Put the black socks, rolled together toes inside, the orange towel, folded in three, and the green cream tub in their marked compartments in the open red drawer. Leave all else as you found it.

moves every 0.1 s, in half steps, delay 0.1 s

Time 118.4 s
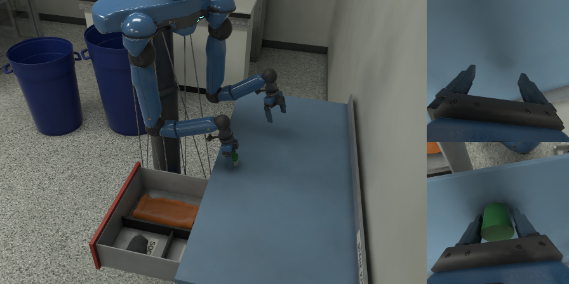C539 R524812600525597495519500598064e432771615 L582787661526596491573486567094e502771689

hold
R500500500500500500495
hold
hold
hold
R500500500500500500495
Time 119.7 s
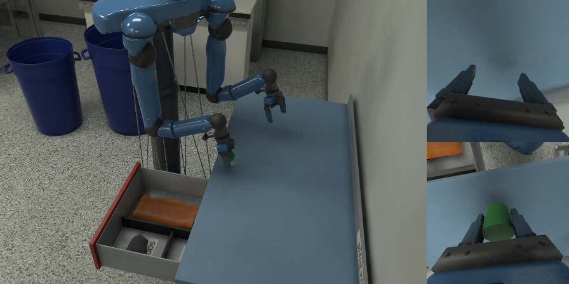C539 R518802587525597495520500598057e431771615 L582787661526596491573486567094e502771689

R448490411
R448494411498502500500
R450496409
R450496409500502500500
R450498409
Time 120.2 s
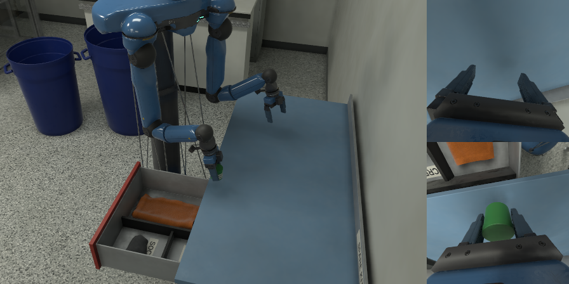C539 R503800562526597495521500598056e430771613 L582787661526596491573486567094e502771689

R450500409
R448500409
R446502411498502500500
R444504414
R440506416
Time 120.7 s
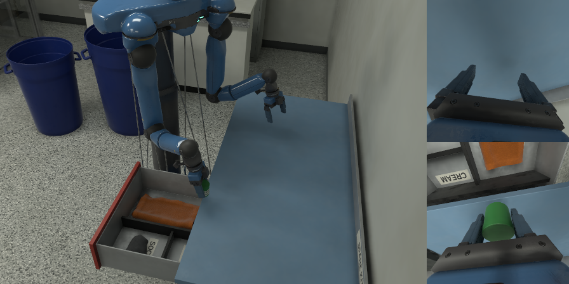C539 R488801538526596495522499598056e432770605 L582787661526596491573486567094e502771689

R437508418498502502500
R435512421
R435514423
R433514425
R436518429500502500500
